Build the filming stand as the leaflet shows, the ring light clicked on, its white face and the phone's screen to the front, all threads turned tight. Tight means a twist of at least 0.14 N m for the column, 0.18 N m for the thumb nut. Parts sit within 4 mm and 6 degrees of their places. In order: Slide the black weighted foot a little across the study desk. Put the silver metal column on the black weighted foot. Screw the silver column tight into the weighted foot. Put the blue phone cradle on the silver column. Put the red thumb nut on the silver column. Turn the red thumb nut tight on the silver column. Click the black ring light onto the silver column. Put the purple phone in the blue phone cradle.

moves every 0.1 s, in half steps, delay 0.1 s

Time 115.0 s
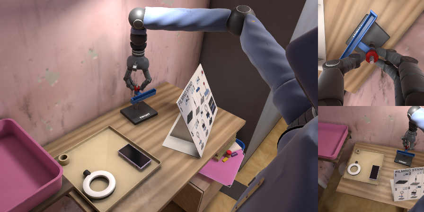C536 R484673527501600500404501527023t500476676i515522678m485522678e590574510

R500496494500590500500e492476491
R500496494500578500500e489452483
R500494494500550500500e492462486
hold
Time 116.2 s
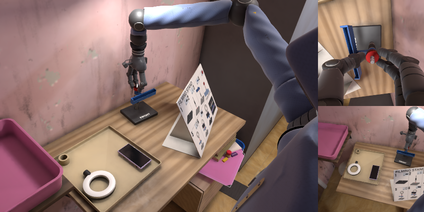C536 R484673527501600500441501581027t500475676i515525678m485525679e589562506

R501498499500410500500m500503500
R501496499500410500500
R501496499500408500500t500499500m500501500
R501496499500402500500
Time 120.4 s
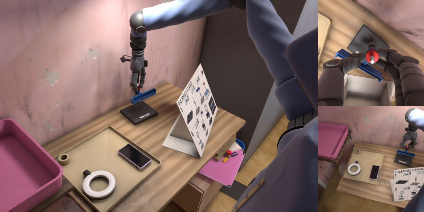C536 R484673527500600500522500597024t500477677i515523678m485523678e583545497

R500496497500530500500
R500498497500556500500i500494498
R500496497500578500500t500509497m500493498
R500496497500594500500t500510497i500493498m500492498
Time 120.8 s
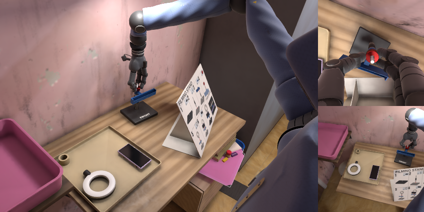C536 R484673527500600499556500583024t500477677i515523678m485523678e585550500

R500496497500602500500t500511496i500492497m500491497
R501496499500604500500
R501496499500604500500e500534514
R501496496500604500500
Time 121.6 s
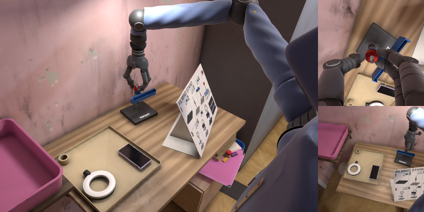C536 R483673528500600500586500450023t500476677i515522677m485522678e589562506

R501496496500600500500
R503496494500600500500e496524507
R503496494499600499500
R503496494499600499500
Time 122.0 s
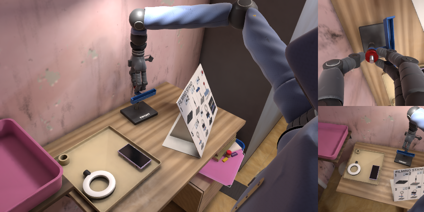C536 R484673528500600500532500405023t500476677i515522677m485521678e590567507

R503496494500602500500
R502496493500600500500e494522506
R502496493500600500500
R502496493500600500500
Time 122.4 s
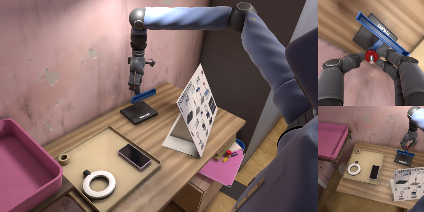C536 R484673528500600501461500408023t500476677i515522677m485521678e590571509

R502496493500602500500e494522506
R502496493500600500500
R502496493500600500500e493510501
R500496492499600501500e494506500
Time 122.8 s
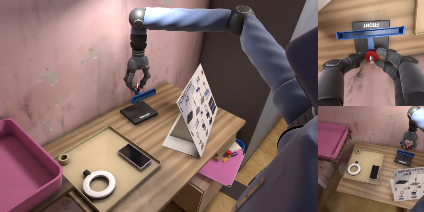C536 R484673528501600501409501458023t500476677i515522677m485522678e590574510

R499496493499600501500e493502498
R499496493500600500500e493504498
R499496493500600500500e492506500
R499496493500600500500e494504500
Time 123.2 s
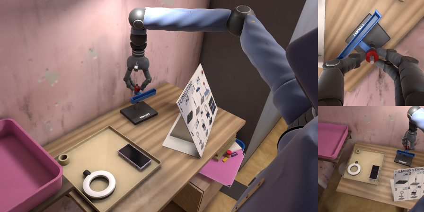C536 R484673528501600501402501520023t500476677i515522677m485522678e590574510

R499496493499594501500e493478493
R497496494500584500500e489452483
R497496494500556500500e487458484
R497496494501526501500
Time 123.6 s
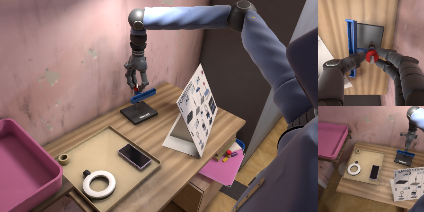C536 R484673527501600500436501577023t500476676i515523677m485522678e589566507

R499496496
hold
R499496496500498500500i500494499m500493498
Rt500505498i500497499m500497499e492498497
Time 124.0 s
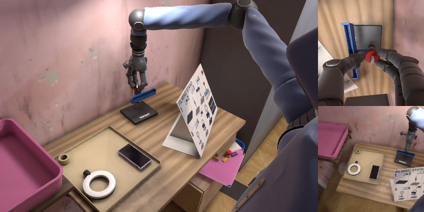C536 R484673527501600500438500579023t500477676i515523677m485522678e589566507

R499496496500496500500t500499500i500501500m500501500e492490494
R499496496500490500500t500498500i500502500m500502500e490486493
R499496496500484500500t500497500i500503500m500503500e492488494
R499496496500458500500t500496500i500504500m500504500e493484493
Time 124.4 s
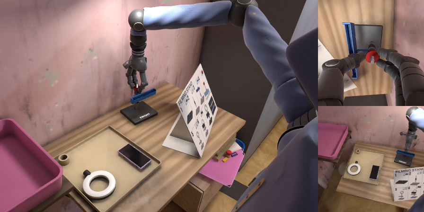C536 R484673527501600500434501575028t500474677i515525678m485525678e588562506

R501496499500428500500i500502500
R501496499500412500500t500497500e492482491
R501498499500410500500i500501500
R500496497500412500500m500501500
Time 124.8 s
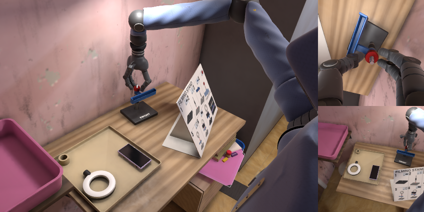C536 R484673527501600500404501527034t500471677i515527678m485528678e587558504

R501496499500408500500
R500496500500402500500i500501500
R499496499500398500500
R499496499500398500500e486478486
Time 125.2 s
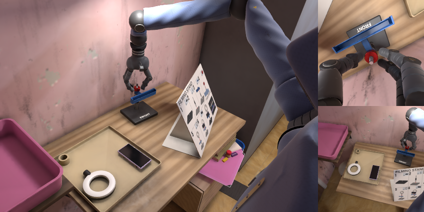C536 R484673528501600500409501459035t500470677i515528678m485528678e587554502

R500496497500396500500
R500496497500396500500
R499496499500394500500e483474483
R499498499500394500500
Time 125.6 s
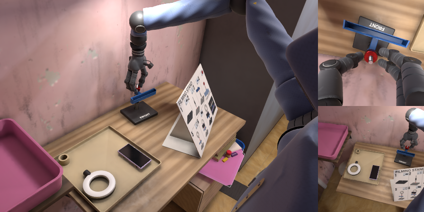C536 R484673528500600500462500407036t500470677i515528678m485528678e584548499

R499496496500394500500
R499496496500396500500e480474480
R499496496501400501500
R499494496501404501500e483484486
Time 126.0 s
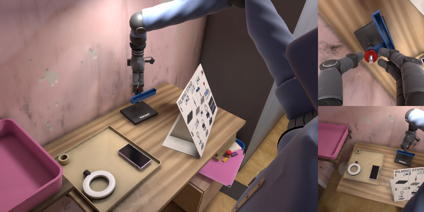C536 R483673528500600500536500407036t500470677i515528678m485528678e581541494

R501498496500404500500e489498494
R500496497500402500500e492506500
R499496499500402500500e494510503
R499496496500402500500e494508503
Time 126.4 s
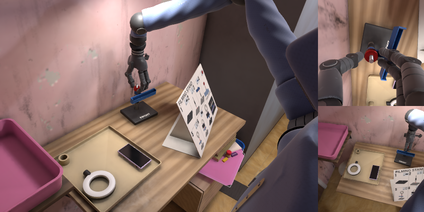C536 R483673528500600499588499452036t500470677i515528678m485528678e580540493

R500496494500402500500e494508503
R500496494500402500500e494508503
R500498497500402500500e494508503
R500498497500402500500e494508503
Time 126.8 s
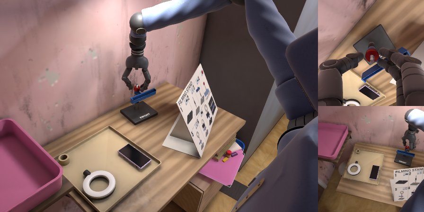C536 R483673527501600499598499520036t500470677i515528678m485528678e580540493

R501496496500402500500e496508504
R501496496500404500500e497508503
R501496496500402500500e496506501
R501498496500408500500e500520511
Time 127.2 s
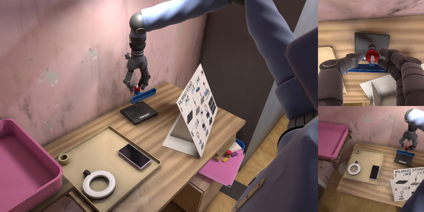C536 R483673527501600499568500573036t500470677i515528678m485528678e580540493

R501496496500414500500e511540526
R503498497500440500500e511542526
R501498499500470500500
hold
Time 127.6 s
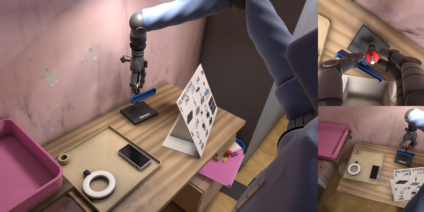C536 R484673527501600499521500598036t500470677i515528678m485528678e583545496

hold
Rt500501500m500499500
Rt500505500i500496500m500495500
hold
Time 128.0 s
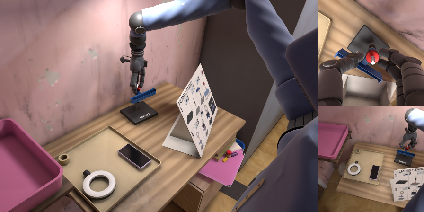C536 R483673527501600500521500598034t500471677i515528678m485527678e583545496

Rt500505500i500496500m500495500
Rt500505500i500496500m500499500
Rt500505500i500496500
Rt500500499i500495500
Rt500504498i500497499m500495498
